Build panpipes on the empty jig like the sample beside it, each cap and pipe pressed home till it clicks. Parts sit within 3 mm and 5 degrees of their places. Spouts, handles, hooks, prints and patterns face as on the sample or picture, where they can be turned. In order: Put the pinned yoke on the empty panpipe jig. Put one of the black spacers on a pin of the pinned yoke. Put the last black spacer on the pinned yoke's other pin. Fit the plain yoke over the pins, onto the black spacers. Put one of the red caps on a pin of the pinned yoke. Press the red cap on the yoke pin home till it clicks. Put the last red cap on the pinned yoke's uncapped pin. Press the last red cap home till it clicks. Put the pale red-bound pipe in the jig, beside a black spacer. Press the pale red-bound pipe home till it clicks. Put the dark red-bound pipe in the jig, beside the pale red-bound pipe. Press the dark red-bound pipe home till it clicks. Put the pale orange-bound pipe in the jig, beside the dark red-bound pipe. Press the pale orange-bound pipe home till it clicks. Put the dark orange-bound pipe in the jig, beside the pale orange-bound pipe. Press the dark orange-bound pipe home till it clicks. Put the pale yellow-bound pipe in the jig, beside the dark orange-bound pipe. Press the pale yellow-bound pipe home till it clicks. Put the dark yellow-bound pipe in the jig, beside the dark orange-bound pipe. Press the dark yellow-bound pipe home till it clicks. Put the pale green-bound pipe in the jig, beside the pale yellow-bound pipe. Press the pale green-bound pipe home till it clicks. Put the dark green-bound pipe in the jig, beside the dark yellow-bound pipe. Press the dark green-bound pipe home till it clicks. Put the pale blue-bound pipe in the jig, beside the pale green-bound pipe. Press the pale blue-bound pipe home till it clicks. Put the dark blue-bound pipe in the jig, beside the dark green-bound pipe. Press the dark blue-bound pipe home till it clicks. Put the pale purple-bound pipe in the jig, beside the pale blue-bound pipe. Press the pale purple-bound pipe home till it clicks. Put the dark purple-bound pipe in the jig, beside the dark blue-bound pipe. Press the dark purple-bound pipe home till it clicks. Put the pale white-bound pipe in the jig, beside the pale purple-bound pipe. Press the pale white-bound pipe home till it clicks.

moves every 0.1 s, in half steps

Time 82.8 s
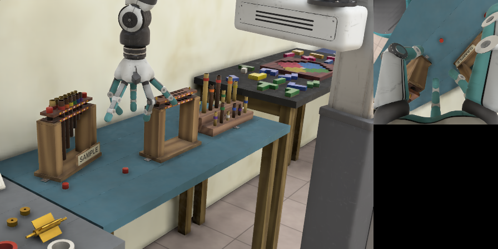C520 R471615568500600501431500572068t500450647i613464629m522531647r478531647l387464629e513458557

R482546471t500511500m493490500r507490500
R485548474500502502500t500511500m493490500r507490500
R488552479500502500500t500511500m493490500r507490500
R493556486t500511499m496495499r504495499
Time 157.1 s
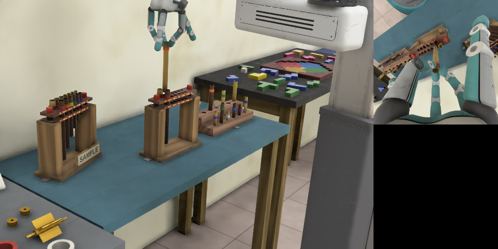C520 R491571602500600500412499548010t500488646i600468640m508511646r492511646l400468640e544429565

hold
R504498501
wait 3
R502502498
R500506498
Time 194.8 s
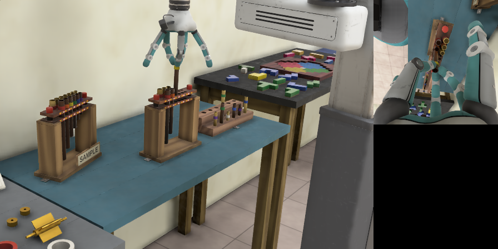C520 R499585604500600500480500598008t500488646i593470644m507509646r493510646l410470645e540435572

hold
hold
hold
R504520499
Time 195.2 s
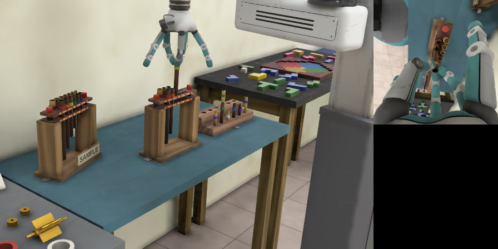C520 R499586604500600501480499598008t500488646i593470644m507509646r493510646l410470645e540435572

R502540498i500499499m493491493r508491492l501501500
R502554500
R502560498
R502552498i497501501r508490493
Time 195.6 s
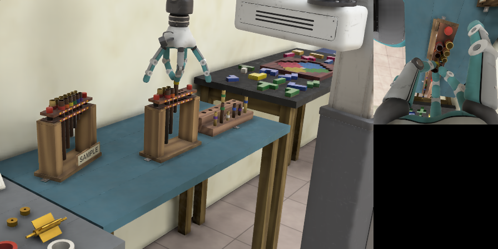C520 R499598604500600500480500598008t500488645i593469643m507510646r493510645l411471645e534442577

R502536498t500510494m494493495r506493495
R502516498t500503498i499500500m498498498r502497498
R502504500t500499500i502499499m500501500r500501500
hold
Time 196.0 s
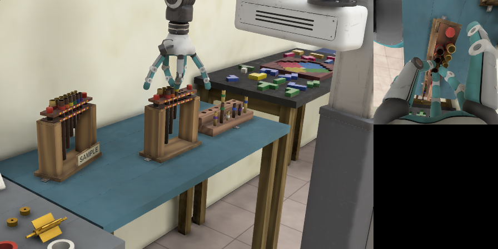C520 R499602604500600500480500598011t500486646i592470644m508511646r492511646l411471645e532446578

Rt500499500m500501500r500501500
Rm501501500r499501500
Rt500499499r499501499
hold
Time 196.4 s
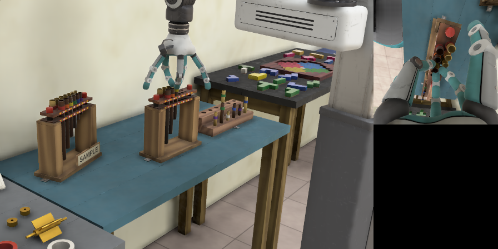C520 R499602604500600500480500598013t500486646i593469643m508512646r492512646l411471645e532446579

Rt500499500
Rt500499501i508498495m501502500r499500501l490497495
Rt500498501i512497492r499501501l484495491
R501494504t500495501i513496492m504505500r497504501l484495491
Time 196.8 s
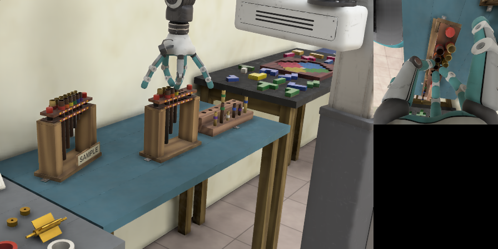C520 R499602604500600500480500598016t500484646i601467638m509513646r491513646l400468639e532446579

R499486512t500491501i510497493m505507501r495507501l488496491
R498486526t500489501i508497494m507509501r493509501l491497492
R495492540t500488500i505498495m507510501r492510501l493497494
R494498536i504499497
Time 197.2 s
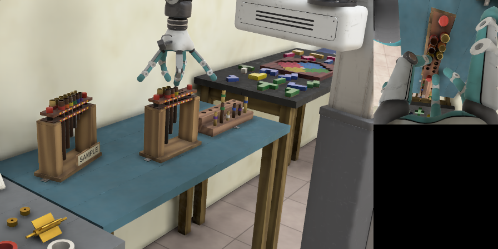C520 R498600609500600500480500598037t500473647i609464633m515521647r485521647l390465632e533446580

R498504518i504499496
R501508504
R502510498
R502514498
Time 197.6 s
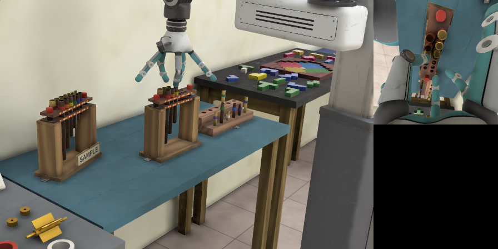C520 R497602612500600500480500598046t500470646i612463630m518525647r481526647l388463630e533448582

R502520498
R502522498t500498501
Rt500496502
Rt500494504
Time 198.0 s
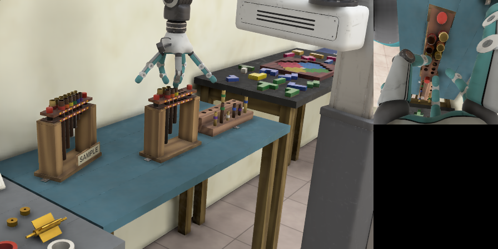C520 R497603611500600499480501598045t500472643i612463629m518526647r481526647l388463630e532449582

hold
Rt500493505
R503506503t500492505
R503486505t500490505m499499499r501499499
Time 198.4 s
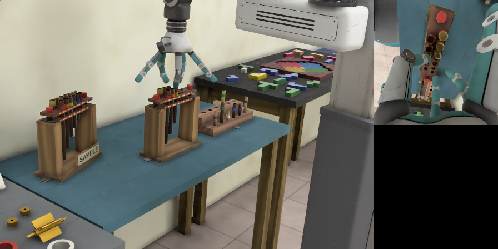C520 R497602612500600499480501598047t500469646i612463629m518526647r481526647l388463630e532449582

R509456514504496501500t500498502m497496500r503496500
R520424529504490501500t500507499m495493500r505494500
R538434552502482500500t500513498m494491500r506491500
R551472573500474500500t500513499m496495500r504495500
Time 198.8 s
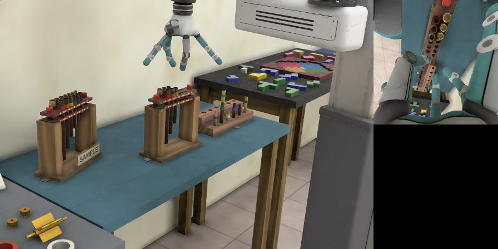C520 R502590620500600500469500595033t500474647i613463629m514519647r486519647l388463630e540441581

R556506588500470500500t500506499m496495499r504495499
R558526589500470500500t500505500r503497500
R556532587502470500500t500502499m498497499r502497499
R556532587502470500500t500507497i496501504m496494497r504494497l502501502
